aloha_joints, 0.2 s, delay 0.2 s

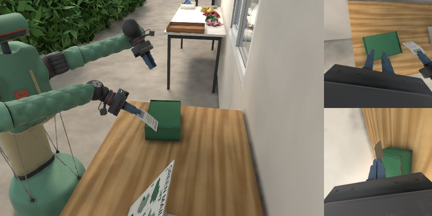R joints 106 27 -99 113 -138 57 -11, 812 120 180, 77 41 -49, -43 -23 -87, 0. L joints 107 66 -79 119 80 -89 56, 725 358 298, 59 2 -81, 7 -100 3, 21. Torso joints 461. Base. Camera 1380 -556 753, -46 71 -53, 84 55 0
[1.871, 1.154, -1.373, 2.075, 1.388, -1.555, 0.979, 0.19, 1.849, 0.474, -1.734, 1.968, -2.407, 0.993, -0.190, 0.00, 0.461, 0.000, 0.000, 0.000]

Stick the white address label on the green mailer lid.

[1.843, 1.132, -1.387, 2.018, 1.449, -1.536, 0.790, 0.19, 1.851, 0.286, -1.722, 1.850, -2.393, 1.032, -0.151, 0.00, 0.462, 0.000, 0.000, 0.000]
